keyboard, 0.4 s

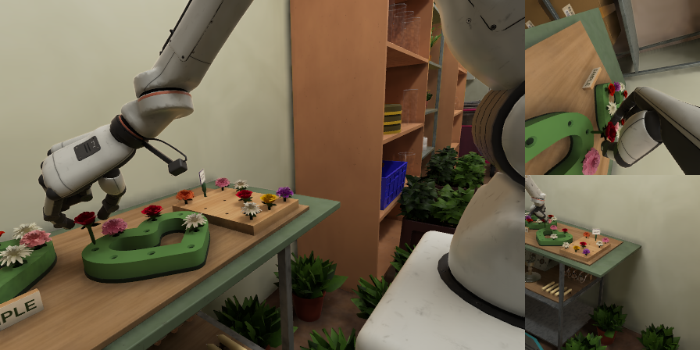R -355 193 527, -38 79 48, -78 1 -63, 22, tips 20 37 176, 22 97 177, 9 64 89, -14 61 79, -31 60 72. Base. Camera 318, -1 24 97, 100 6 0

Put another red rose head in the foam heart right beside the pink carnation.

> d3 f17 w3 k1 j2 x15 thumb 1 1 1
